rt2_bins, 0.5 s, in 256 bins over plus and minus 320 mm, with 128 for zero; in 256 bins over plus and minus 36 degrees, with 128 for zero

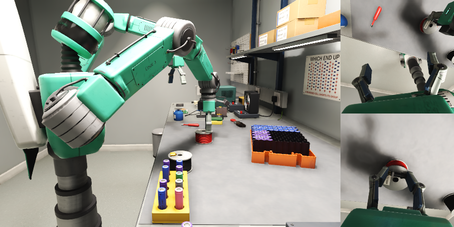R 577 -41 61, 0 0 -100, -55 -83 0, 43. L 524 147 260, 0 0 -100, 0 -100 0, 116. Base. Camera 1 -796 328, 44 87 -20, 89 -46 -3

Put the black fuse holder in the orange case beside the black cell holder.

0 128 126 138 128 129 132 169 128 128 128 128 128 128 0 128 128 128
